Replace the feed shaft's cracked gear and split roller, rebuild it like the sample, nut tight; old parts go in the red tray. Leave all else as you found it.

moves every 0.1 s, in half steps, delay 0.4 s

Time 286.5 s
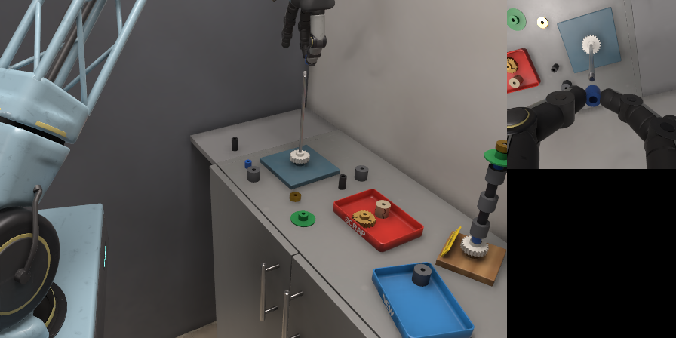C532 R535600538500600500480500598012t500483676i530596676m500518678r470594676e469513445

R495506497
R493508495
R493510495
R495510497
R496510498
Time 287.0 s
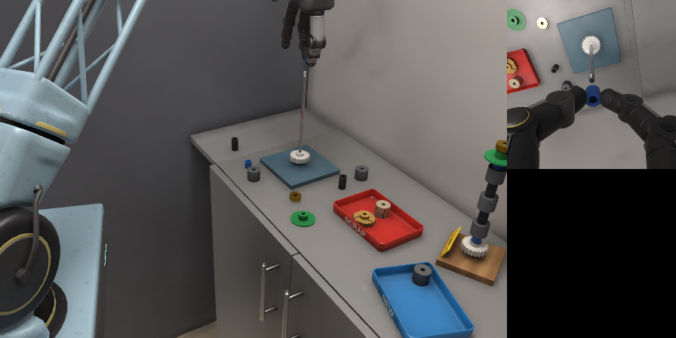C532 R535601538500600500480500598012t500483676i530596676m500518678r470594676e468512445

R499512498
R499512498
R500512500
R500512500
R500512500
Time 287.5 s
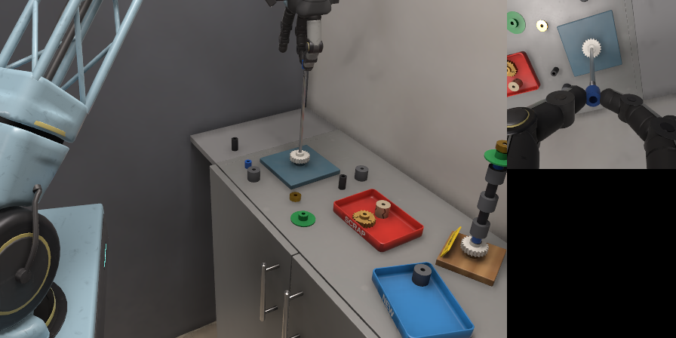C532 R533603537500600500480500598012t500483676i530596676m500518678r470594676e468512444

R500508500
hold
hold
hold
R500520497
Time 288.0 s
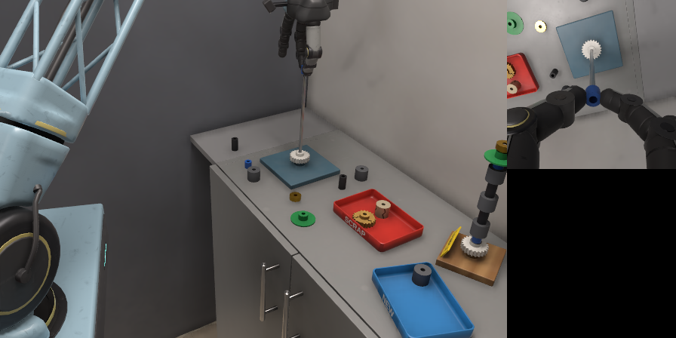C532 R533606537500600500480500598012t500483676i530596676m500518678r470594676e468512445

R500544497
R499564498501500492500
R497568500504500481500
R492570499509500464500e431478511
R492572496510500453500e408476515
R489572499510500444500e402482517
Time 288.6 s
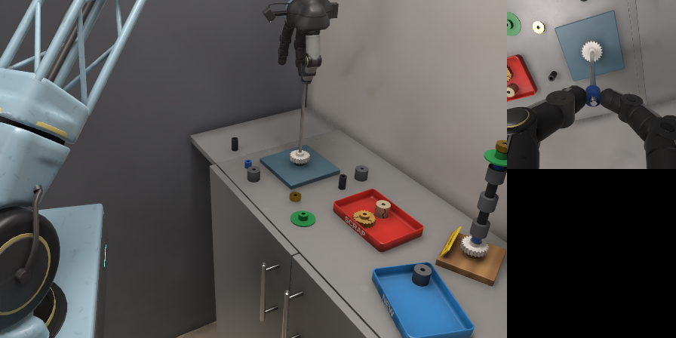C532 R533612537500600500480500598012t500483676i530596676m500518678r470594676e468513445

R490574498510500447500e410498524
R492578499509498458500e423518536
R494588500505498472500
R497600500
R499602498500500494500
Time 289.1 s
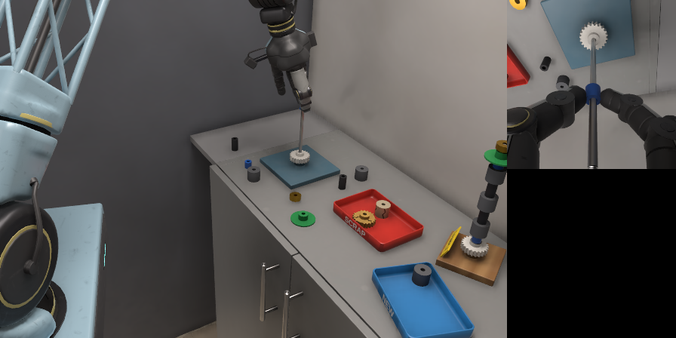C532 R533629537529595506481500598012t500483676i530596676m500518678r470594676e453510448

R502584499
R500556500
R500526500
R500508500
hold
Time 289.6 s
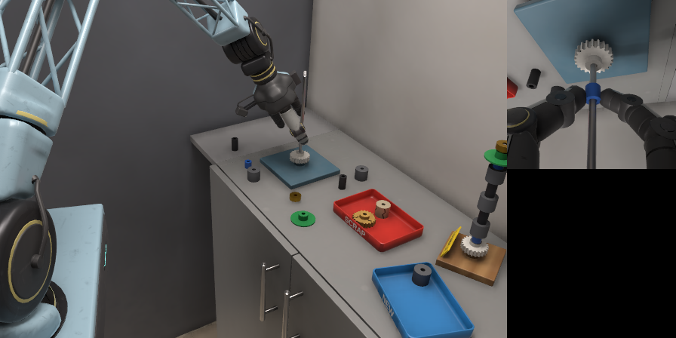C532 R532653537548587509480500598012t500483676i530596676m500518678r470594676e442519459

hold
Rt500505498i500499500m500493498
R500502500t500502499m500498499
Rt500499500i500501500m500501500
R496500498i500501500
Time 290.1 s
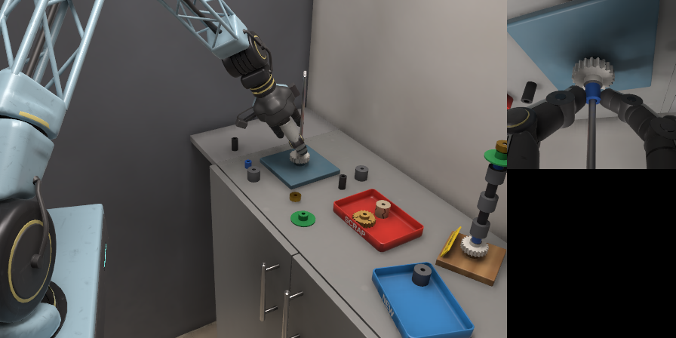C532 R532658537549587510480500598012t500483676i530596676m500518678r470594676e442523462

R481492496t500499500m500501500
R461482491t500499500
R433470486t500497500m500503500
R418458483t500491500i500513493m500507500r500513493
R432434484500504500500t500488500i500517490m500510500r500520489
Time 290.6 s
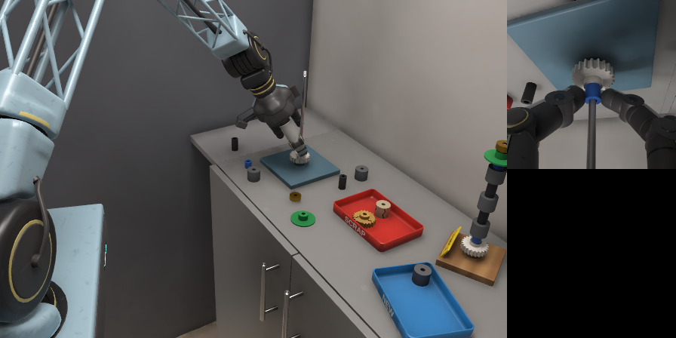C532 R532659537549587510480500598015t500482676i530596676m500520678r470594676e442523462

R462410493500508500500t500487500i500516490m500512500
R497392497500510500500t500487500i500514490m500512500r500515490
R514386501498510501500t500490500i500513490m500509500r500512491
R525384502498508504500i500511491m500505500r500510492e516462460
R532386507498508507500m500501500e523468465
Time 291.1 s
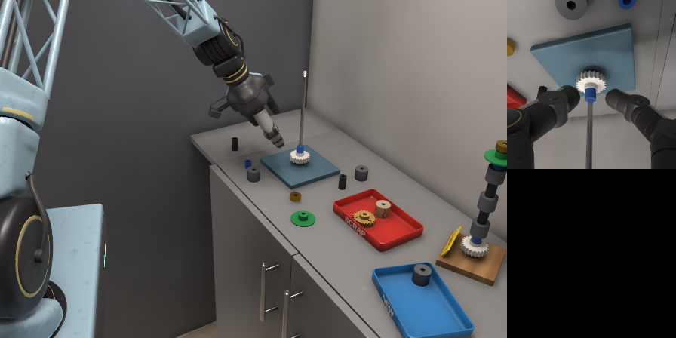C532 R517650534549587510480500598027t500475676i530605671m500525678r470604671e431514456

R543394511498504513500r500503497e545478472
R557406515497500521500e571490479
R578434515494494534500r500501499e592516501
R592464519494490542500e606546526
R598508517494488542500e616568541
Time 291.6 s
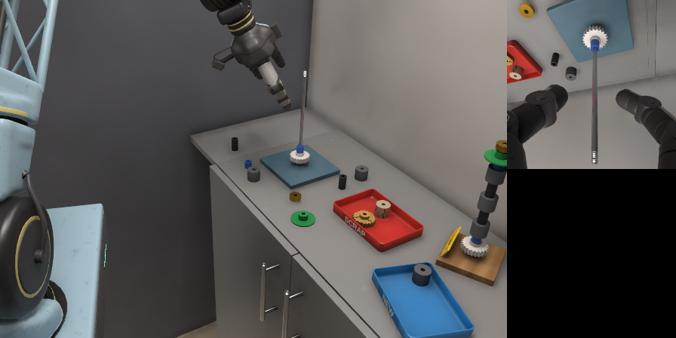C532 R520620534547588506488500599052t500462676i530624658m500537678r470623658e432504446

R599546503496490535500e620578537
R592574488496494527500e611576526
R584588479498498520500e596570518
R574594476499500514500e580562514
R568598472501500510500e567558511
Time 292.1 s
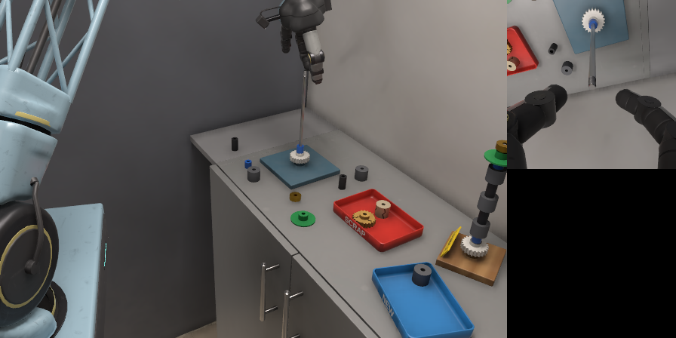C532 R539610538519598503481501598052t500462676i530624657m500537678r470625657e454509448

R562596471501500507500
R564598470500500506500
R560596472500500506500
R556598473500500506500
R540588479
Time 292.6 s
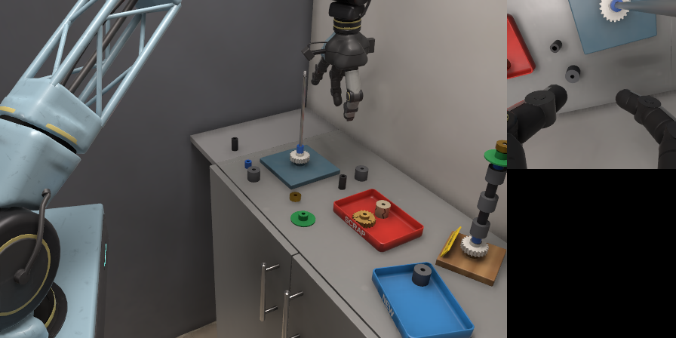C532 R557630534505600501480500598052t500462676i530624657m500537678r470625657e476527453

R524570488
R507542496500500500500
R500516500
hold
hold
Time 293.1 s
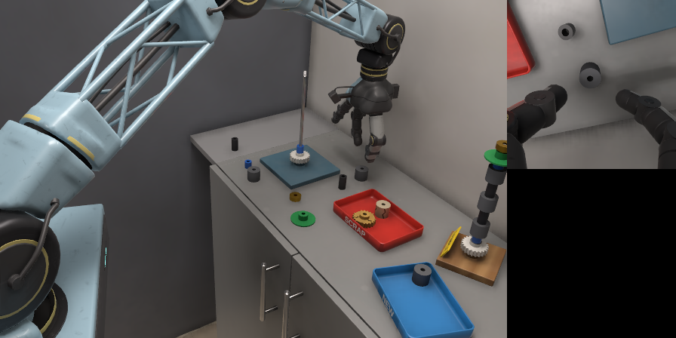C532 R571656527500600500480500598052t500462676i530624657m500537678r470624657e491542454

hold
R500504500t500501500
R499522498t500505500m500496500
R497544500t500506500m500495500
R497554500t500506499m500495500
